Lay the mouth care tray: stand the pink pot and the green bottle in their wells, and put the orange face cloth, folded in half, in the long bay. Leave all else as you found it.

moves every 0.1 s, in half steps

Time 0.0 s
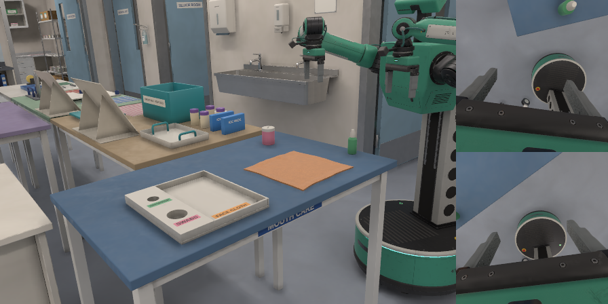C518 R587561668500600500473500596110e600518760 L646566587501600500472500596110e727524545

R501498503 L501498503
B504503497
B513511489
B525521480
R496504495 B534529473
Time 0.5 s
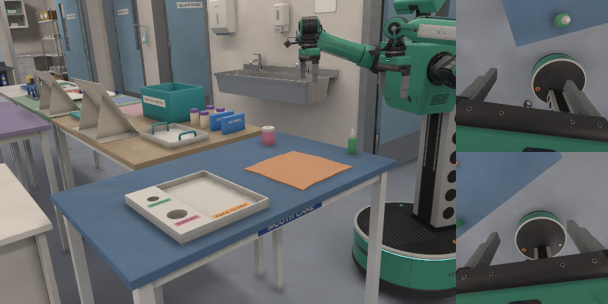C518 R580560667500600500478500597110e598518758 L635565583500600500477500597110e717524539

B539532470
B539532469
B533528473
B524520480
B512510490
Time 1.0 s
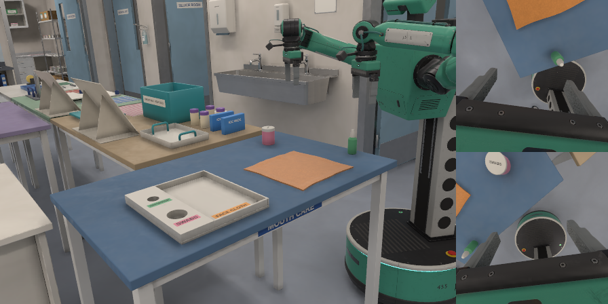C518 R563561662501600500487500599110e590518752 L609566573501600501486500599110e686524522

L508494507
hold
hold
hold
hold
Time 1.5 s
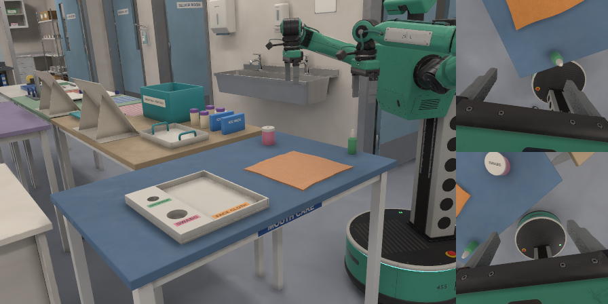C518 R564561662501600500487500599110e589518751 L610566573501600500486500599110e685524521

hold
hold
hold
hold
R487516490500506500474 L501520519500510500460
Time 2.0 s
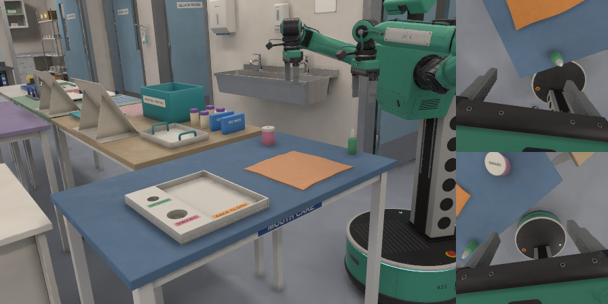C518 R563561662500600500488500599110e589518751 L610566574500600500487500599110e685524521

R472534477500512500500 L500546539500520500460
R461550468500516500500 L499564555500528500460
R452558463499520502500 L497574561499534502500
R448562461499520502500 L500576564499536502500e450490515
R448562459499520502500 L500568560500532500500e449488517
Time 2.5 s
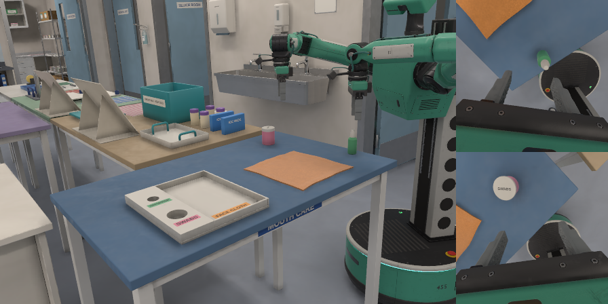C518 R551577652501600500505500600084e586525740 L609585589500600499517501599064e675523523

R448562459499522502500 L502554549502526501500e453496517
R449562460499522502500 L500542537502520501500e464500511
R453558462499520502500 L502522520e480498507
R457552466499518502500 L502504508
R465540473499514502500
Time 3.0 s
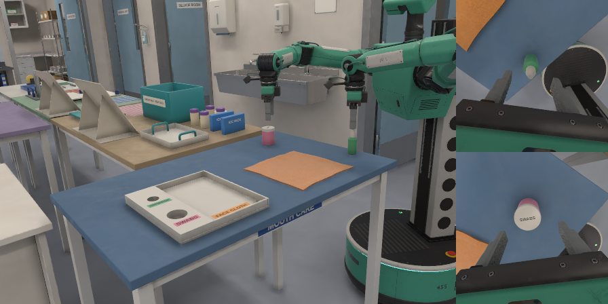C518 R537593641501600500524499597084e585536722 L609593595500600500528500596064e668522526

R474530481499510502500
R486514492499506502500
hold
hold
R503498502499500502500
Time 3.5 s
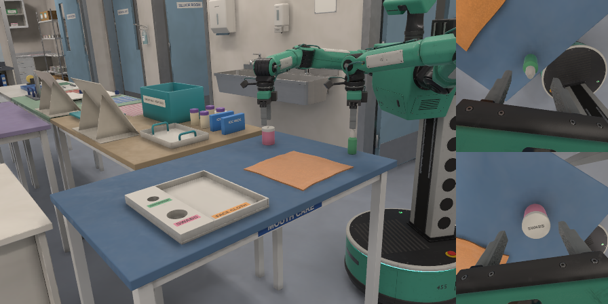C518 R534596639500600500527500596084e585539717 L609593596500600500528500596064e667521526

hold
hold
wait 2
R502496504
L502496504
R502496504
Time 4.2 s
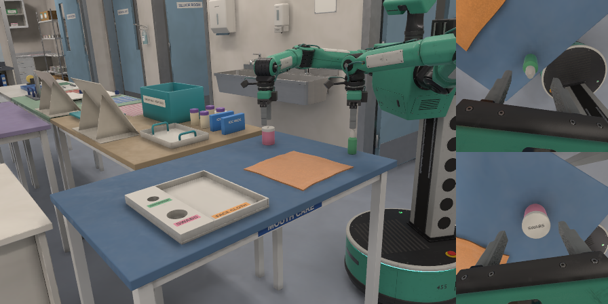C518 R534596639500600500527500596084e585539718 L609593596500600500528500596064e668521526

hold
hold
hold
R506518506 L505522499e498522492
R508538509 L507546495e493544489
R507550508 L506560497
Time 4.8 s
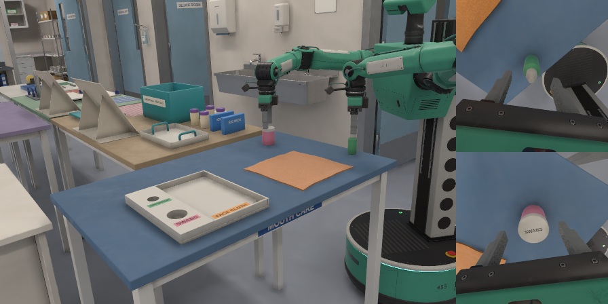C518 R535602640500600500527500596084e585541719 L610600595500600500528500596064e667526524

R504552505 L503562499
R504544505 L502552501
R502530504 L503538502
R501516503 L503518502
Le496512500
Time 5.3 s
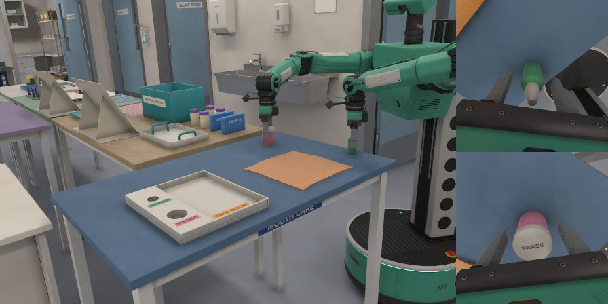C518 R536611640500600500527500596084e584546720 L610611595500600500528500596064e665531524

hold
R503496502500500500463 L502498501500500500461
hold
L501498503
hold
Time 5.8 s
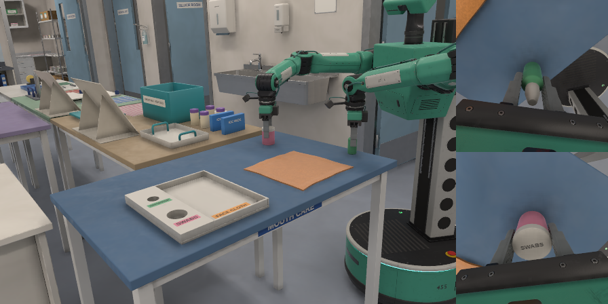C518 R536611640500600500527500596052e584546720 L610611595500600500528500596030e665532524

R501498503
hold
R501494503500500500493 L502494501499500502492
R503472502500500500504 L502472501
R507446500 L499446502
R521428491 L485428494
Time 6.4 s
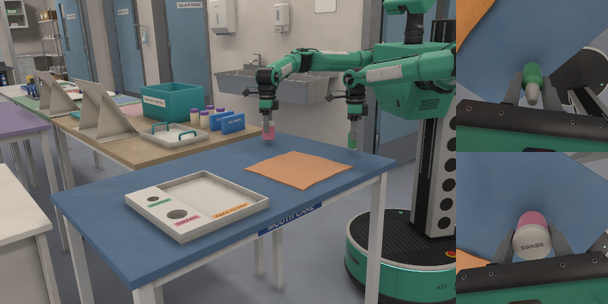C518 R536604640500600500527500596052e584543720 L609603594499600500528500596030e666531523

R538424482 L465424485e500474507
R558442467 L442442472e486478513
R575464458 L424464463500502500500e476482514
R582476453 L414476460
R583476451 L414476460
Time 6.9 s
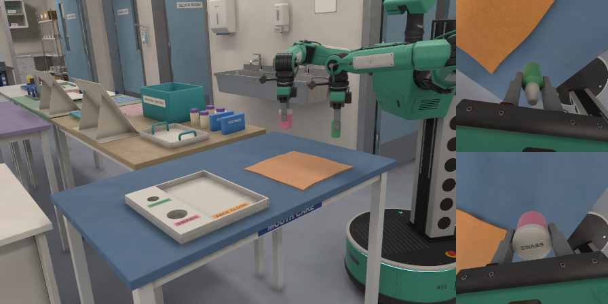C518 R555591629500600500527500596052e586534717 L590591584500600500529500596030e663526526

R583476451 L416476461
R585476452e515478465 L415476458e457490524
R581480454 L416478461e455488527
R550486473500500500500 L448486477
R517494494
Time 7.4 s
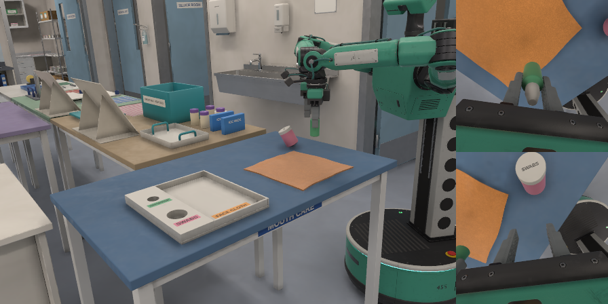C518 R572587618500600500528500596046e590529710 L571586575500600500528500596030e653523532

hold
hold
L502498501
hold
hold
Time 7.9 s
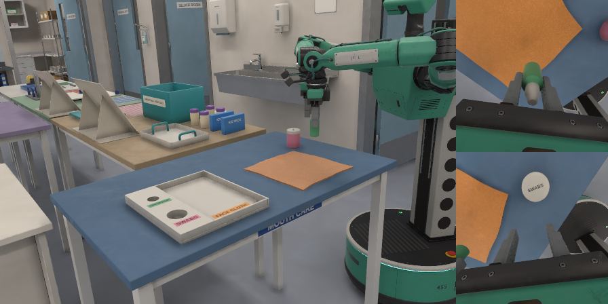C518 R572587618500600500528500596046e590529710 L571586575500600500529500596030e653523531

hold
R482498515500500500538
R461500528
R445508540
R441520542
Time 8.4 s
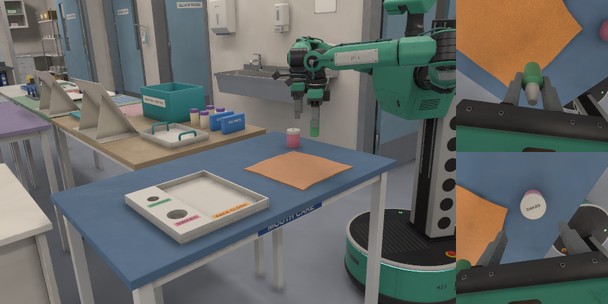C518 R563588624500600500528500596084e588530713 L571586575500600500529500596030e653523531

R462548527
R487574511
R501578503
R502568501
R502552501499500502500
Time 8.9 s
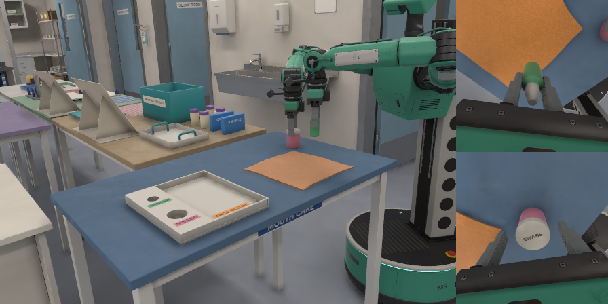C518 R559607626500600500527500596084e586540715 L571586575500600500528500596030e653524531

R502538504
R502518504
hold
hold
R502498501500500500463
hold
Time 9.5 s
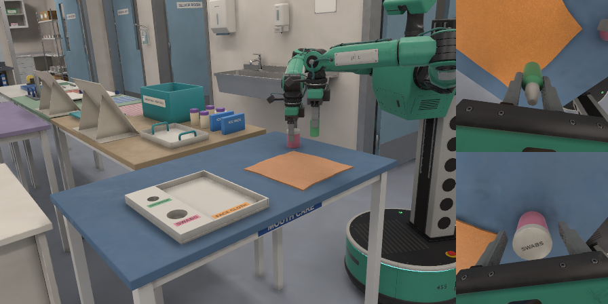C518 R559611626500600500528500596084e585543715 L571586575500600500529500596030e653523531

hold
hold
hold
hold
hold
hold
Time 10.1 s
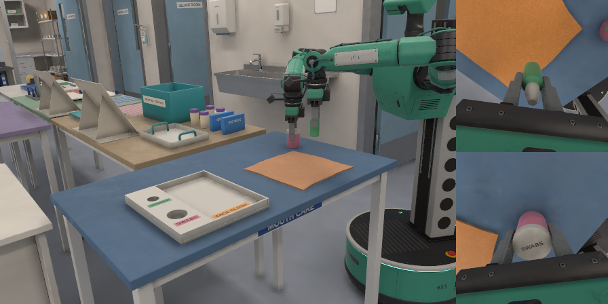C518 R559611626500600500527500596052e585543715 L571586575500600500528500596030e653523531

R501494503 L497496501
R501472503 L480492491
R504448500500500500493 L458486481
R516432493500500500504 L438482471
R531426486 L428480465e451494534
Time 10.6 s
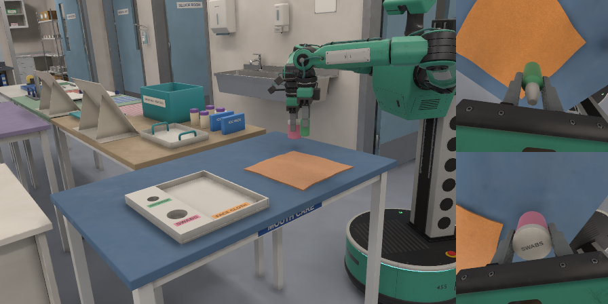C518 R560601625500600500528500596052e586538715 L562584570500600500529500596030e648523534

R550436473 L426480464
R567450464 L431480467
R575462458 L446484474
R576466456e519476458 L461486480
R578468457 L480492491
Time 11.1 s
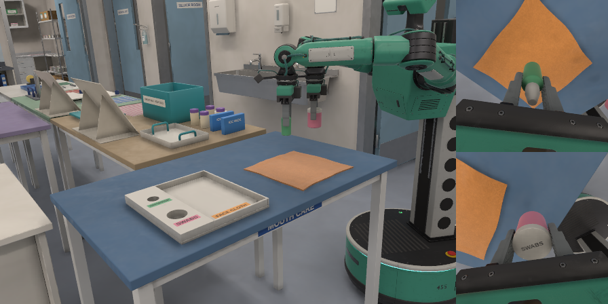C518 R580587614500600500528500596052e590529707 L545580561500600500528500596030e637523543

R578468457 L496496500
R571470460
R562474464
R551478472
R540482479
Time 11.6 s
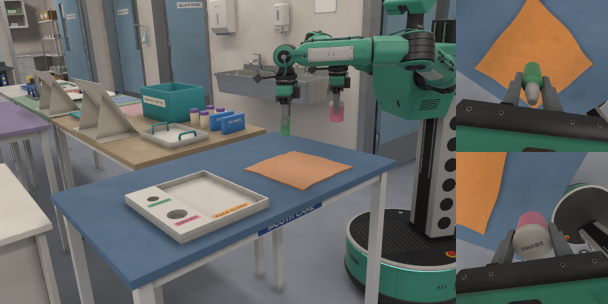C518 R597581603500600500527500596052e596525697 L544580561500600500528500596030e636523543

R522490490
R507496500
hold
hold
hold
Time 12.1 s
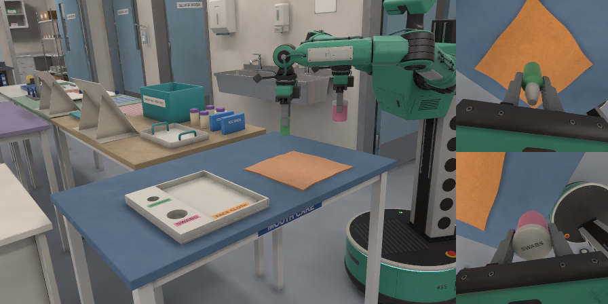C518 R598580602500600500528500596052e597524696 L544580561500600500528500596030e636523543

B499505498
B498515494
B497526489
B496535485
B494543482
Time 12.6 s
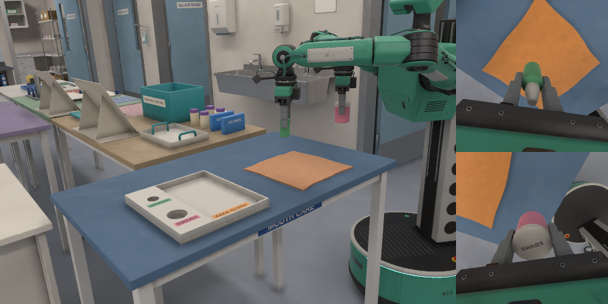C518 R598580594500600500531500595052e600524688 L543580555500600500532500595030e634523535

B493550479
B493556476
B493560475
B493562474
B493562474
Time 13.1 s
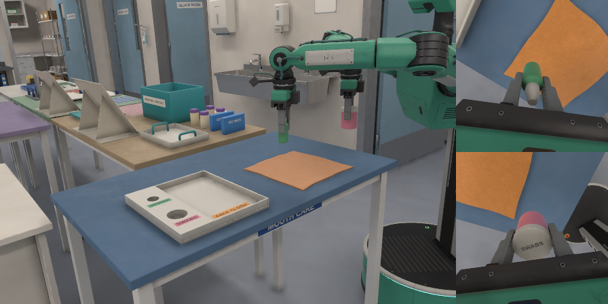C518 R598580573500600500540500592052e609524668 L539580539500600500541500591030e629524512

B493561474
B493557476
B494551479
B494544481
B495537484
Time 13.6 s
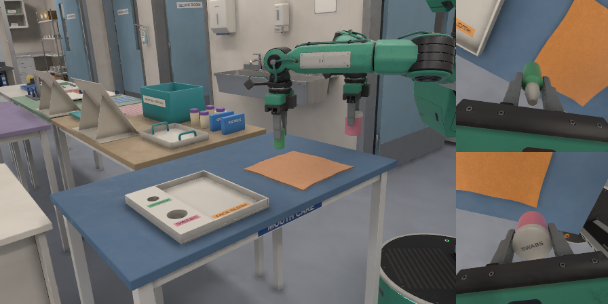C518 R596580554500600500548500588052e615524647 L535580526500600500549500587030e621523490

B496527489
B498517493
B499508497
B500507497
B500515493
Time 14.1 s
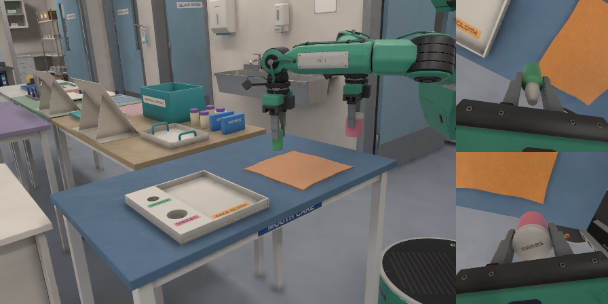C518 R595580550500600500550500587052e616524641 L533579523500600499551501586030e618523484

B501526487
B501537482
B501546479
B501552475
B502556473
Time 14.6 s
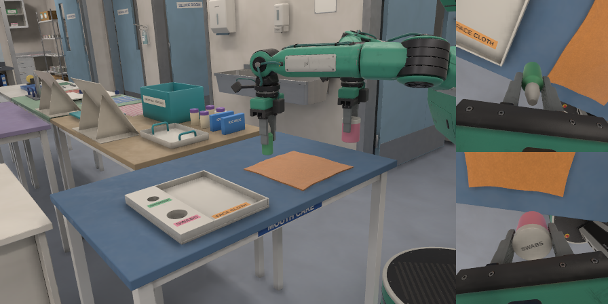C518 R588580536500600500556500583052e616524626 L524580513500600500557500582030e607524469

B502559472
B502561471
B502558472
B502555474
B501549477
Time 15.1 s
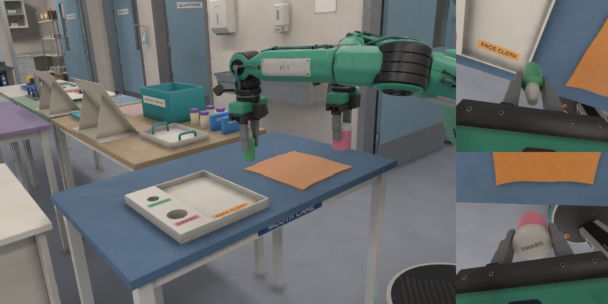C518 R576580519500600500565500576052e614524606 L510580503500600500566500576030e588523451

L504496505500500500500 B501540481
B501530486
L504494505 B500521490
B500510495
B501506497
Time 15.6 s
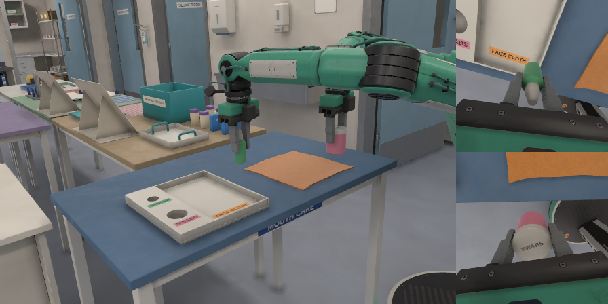C518 R571580512500600500568500573052e613524597 L505580500500600500569500573030e579523443

B503513494
B506525488
B509536483
B511545479
B513552475
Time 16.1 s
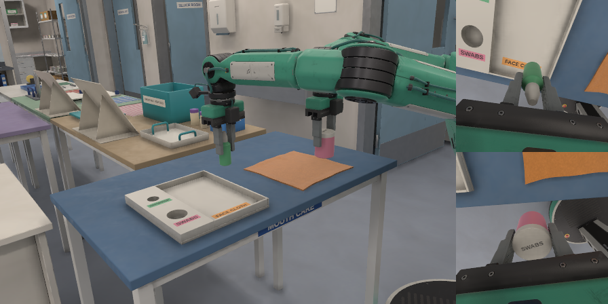C518 R560580505500600500572500569052e607524587 L493580496500600500573500569030e565524436

B514557473
B515559472
B515559471
B515557473
B513553475
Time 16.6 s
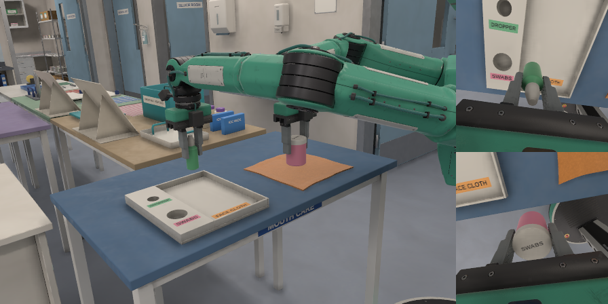C518 R538580493500600500579500561052e594524570 L471580492500600500580500560030e537524424

B512547478
B509537482
B507528487
B504517492
B502507496
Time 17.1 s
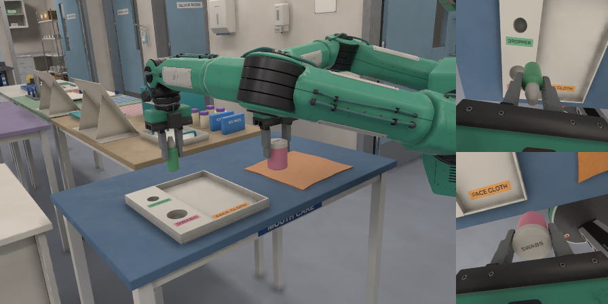C518 R527580488500600500582500557052e586524562 L460580491500600500583500556030e520523419

B503507497
B506516494
B511526489
B515536485
B518544482
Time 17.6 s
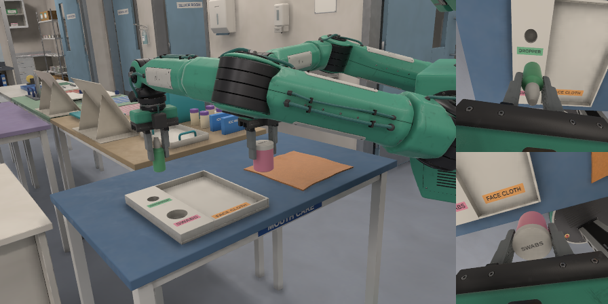C518 R516580485500600500585500553052e579524556 L449580490500600500585500553030e508524417

B521550479
B523555477
B525558475
B525559475
B525559475
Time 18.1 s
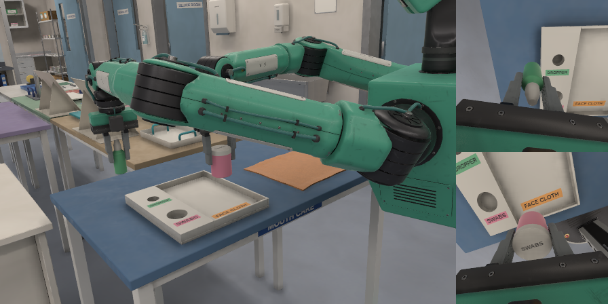C518 R489580480500600500589500545052e559524545 L422580491500600500589500545030e475524412

B524556476
B523552478
B520547481
B516540484
B513532487
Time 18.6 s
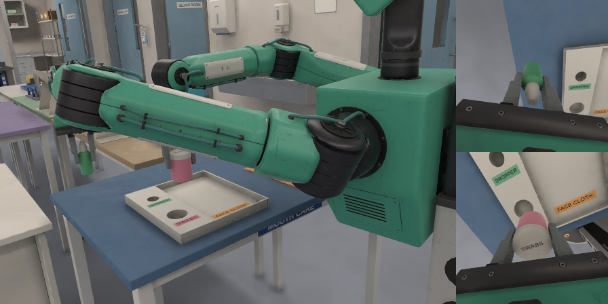C518 R467580477500600500592500539052e540524537 L402580493500600500592500538030e446523411

B509522491
B505511495
hold
hold
hold
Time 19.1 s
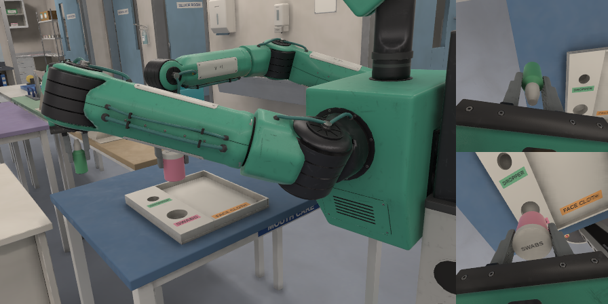C518 R463580477500600500593500537052e536524536 L398579494500600500593500536030e439523411

hold
hold
hold
hold
R503522499 L504496500
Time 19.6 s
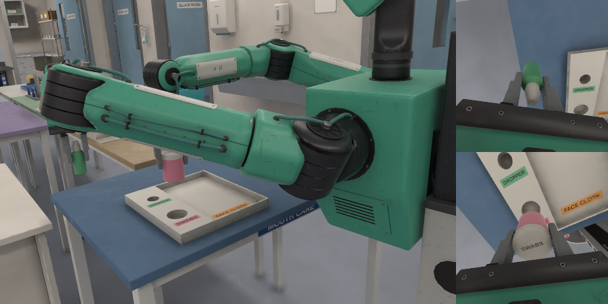C518 R462580477500600500593500537052e535524535 L397580494500600500593500537030e439523411

R502550497
R500570496
R500572496499498502500
R503564495
R504546498
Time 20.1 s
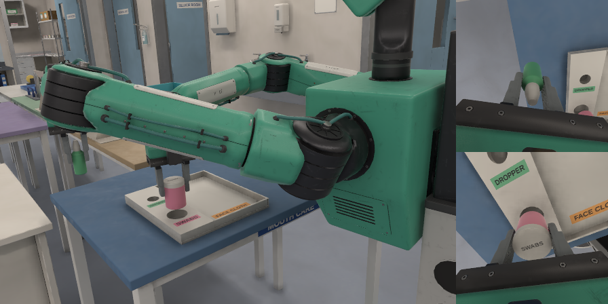C518 R462599476500600500592500538052e533533536 L397580494500600500593500537030e439524411

R503522499
R503506499
hold
hold
R504500500
R504506500
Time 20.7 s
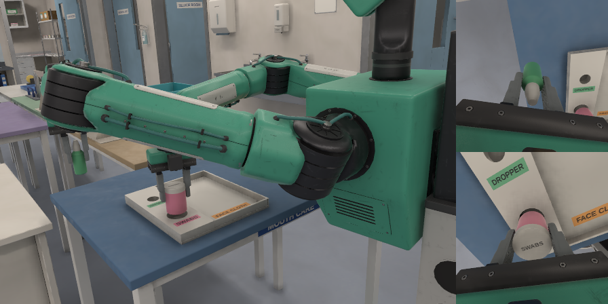C518 R462602476500600500592500538052e533535536 L397580494500600500593500537030e439523411

R502512501
R501514503
R502512504
R503510502
hold
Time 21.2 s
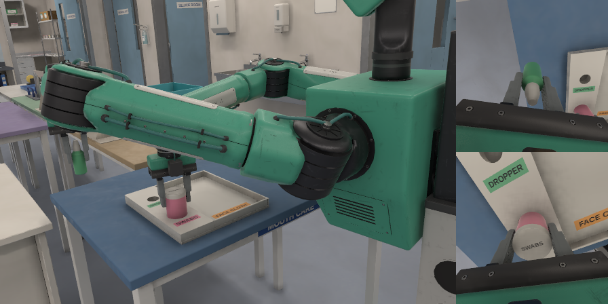C518 R462605476500600500592500538052e533537536 L397580494500600500593500537030e439523411

R503500499
hold
hold
R503506499
R503512499
R503514499
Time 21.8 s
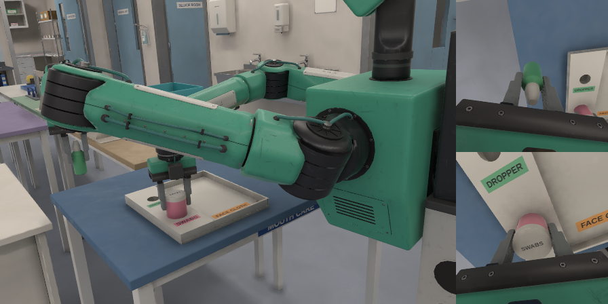C518 R462607476500600500592500538052e532538536 L397580494500600500593500537030e439523411

R503510499500500500530
hold
R503500502
hold
R502496501
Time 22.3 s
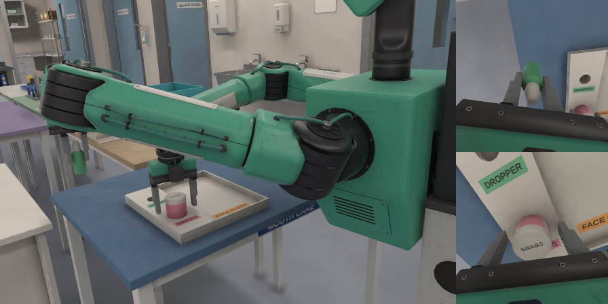C518 R462609476500600500592500538082e532539536 L397580494500600500593500537030e439523411

R503484499
R503470499
R503456499
R505448503 L507498500
R513446521 L524506502
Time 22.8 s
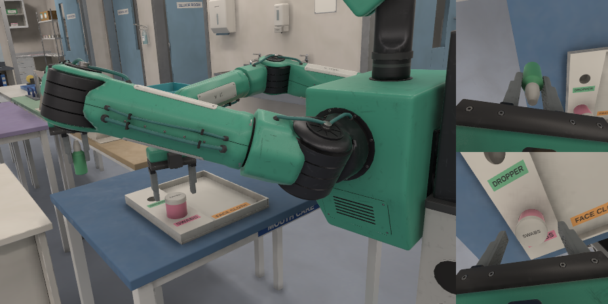C518 R463599477500600500592500538082e533535537 L398580494500600500593500537030e439523411

R524448543 L545516505
R536462567 L566526510
R543478582500500500474 L580532513
R544486588 L584536514e499502497
R544486588 L586536510
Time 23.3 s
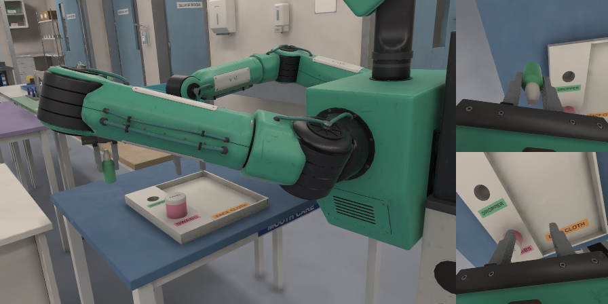C518 R472591498499600500592501538056e544529553 L417589497499600500593501537030e439524407

R544486588e553490560 L586534510501498498500
R544486588 L585534512
R544486588 L579532511
R543486589 L570530510
R543486589 L558524508e501500519
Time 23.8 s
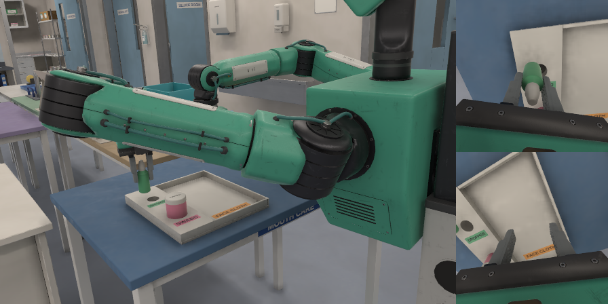C518 R484588522499600500592501538056e561527570 L438599500500600500593500537030e438526409

R544486588 L544516507
R542486579 L526506503
R538486575
R531490559
R524492543e529496514
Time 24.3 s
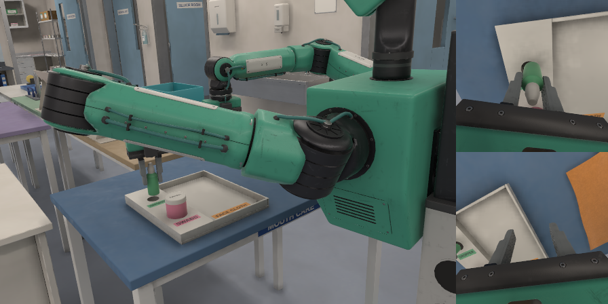C518 R493585542500600500592501538056e577528581 L442601501500600500593500537030e439525410

R514496524
hold
hold
hold
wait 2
R501498498
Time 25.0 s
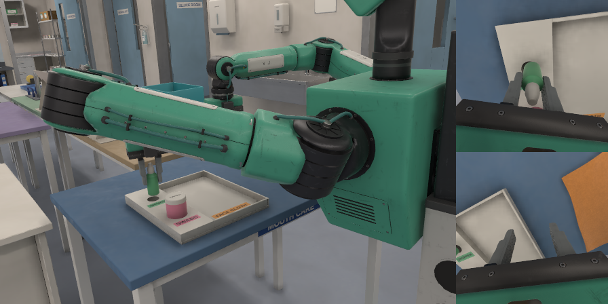C518 R494585544500600500592500538056e580527582 L442601501500600500593500537030e439525410

hold
hold
hold
L501500491
L500504484
L500506488
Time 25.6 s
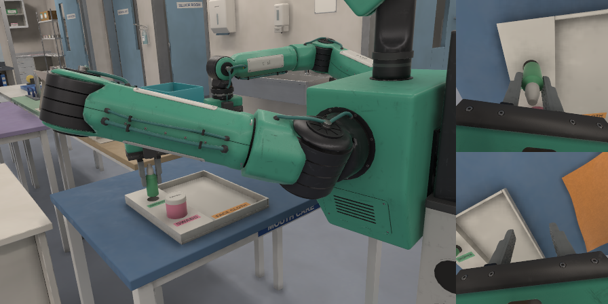C518 R494585544500600500592500538056e579527582 L442601499500600501593500537030e438526409

L502506497
L502510501
L502512504
L501512503
L502510501
